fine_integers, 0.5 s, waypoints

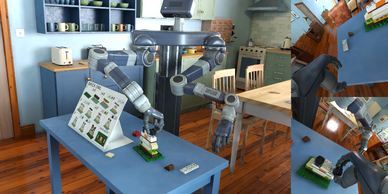R 433 -220 138, 0 -1 -100, -29 96 0, 24, tips 15 26 124, 25 65 126, 6 66 125, -10 43 56, -22 42 51. L 483 96 57, 0 1 -100, -75 67 0, 47, tips 15 -16 124, 24 -77 125, 6 -77 125, -10 -40 66, -21 -39 60. Base. Camera 1565 -469 641, -94 18 -28, 17 98 3
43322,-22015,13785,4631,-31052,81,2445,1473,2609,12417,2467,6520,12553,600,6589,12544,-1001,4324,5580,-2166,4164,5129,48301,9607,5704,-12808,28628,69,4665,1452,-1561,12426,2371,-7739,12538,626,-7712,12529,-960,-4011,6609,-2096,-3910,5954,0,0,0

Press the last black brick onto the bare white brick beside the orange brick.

42766,-21714,13385,5022,-30933,-41,952,1690,4301,11932,2304,5587,12285,582,5857,12206,-1015,4355,5555,-2089,4064,5202,48315,9553,5783,-12809,28623,71,4675,1461,-1514,12426,2369,-7745,12535,624,-7754,12523,-967,-4008,6585,-2077,-3879,5920,10,-3,7
